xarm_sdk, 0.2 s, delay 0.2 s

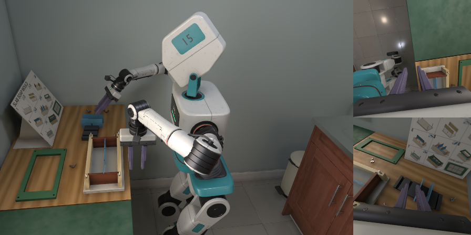R 515 -357 132, 63 18 -76, 28 -96 0, 24. L 325 228 229, 2 -5 -100, 100 2 2, 34. Base. Camera 372 1125 1004, -18 -84 -52, -98 16 7
right.set_servo_cartesian([515.0, -357.4, 132.1, -179.8, -40.7, 15.8])
right.set_gripper_position(160)
left.set_servo_cartesian([324.6, 228.3, 228.7, 178.8, 2.8, 91.0])
left.set_gripper_position(223)
base.move(0.0, 0.0, 0.0)

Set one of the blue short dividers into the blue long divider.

right.set_servo_cartesian([522.2, -428.8, 115.5, -180.0, -38.2, -1.1])
left.set_servo_cartesian([324.4, 228.0, 228.6, 178.8, 2.7, 91.0])
